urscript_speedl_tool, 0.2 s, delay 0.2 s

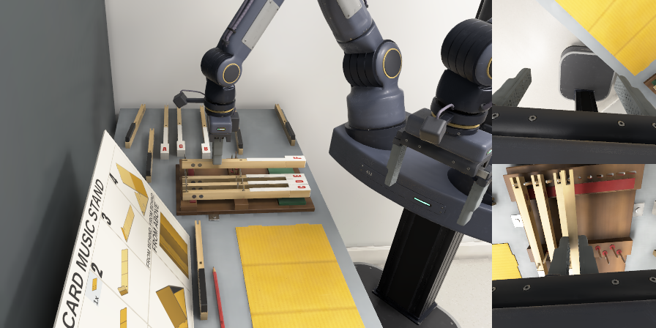R -27 566 902, 0 100 0, -13 0 99, 11. L 303 387 545, 0 100 0, -68 0 73, 110. Base. Camera 1444, 4 54 84, 100 -7 0

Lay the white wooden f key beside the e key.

speedl(in_tool([-0.004, 0.003, 0.026, 0.00, 0.00, 0.00]), a=5) # right
rq_move(255) # right
speedl(in_tool([0.000, 0.000, 0.000, 0.00, 0.00, 0.00]), a=5) # left
rq_move(0) # left
set_base([0.000, 0.000, 0.00])
